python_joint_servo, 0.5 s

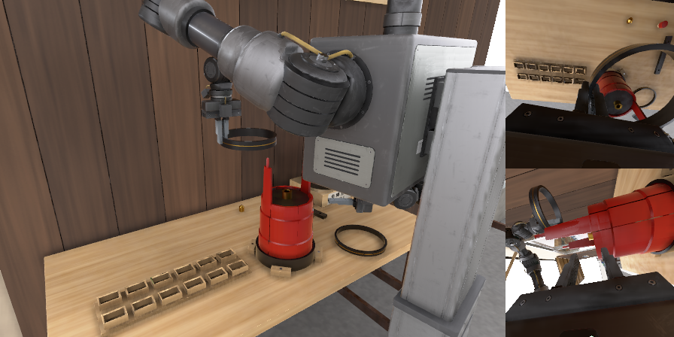R joints 15 51 -120 130 66 14 -83, 240 -135 223, 71 70 0, 1 0 -100, 42. L joints 115 7 -112 94 -70 23 -22, 524 68 379, 0 0 -100, -31 -95 0, 6. Torso joints 825. Base. Camera -227 657 631, 68 -65 -35, -69 -72 0
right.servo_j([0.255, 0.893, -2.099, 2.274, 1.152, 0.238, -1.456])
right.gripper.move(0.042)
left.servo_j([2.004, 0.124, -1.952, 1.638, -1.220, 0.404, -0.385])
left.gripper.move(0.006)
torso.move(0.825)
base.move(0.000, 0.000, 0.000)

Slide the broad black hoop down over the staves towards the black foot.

right.servo_j([0.260, 0.891, -2.096, 2.275, 1.149, 0.229, -1.453])
left.servo_j([2.077, 0.009, -1.869, 1.845, -1.148, 0.415, -0.830])
left.gripper.move(0.001)
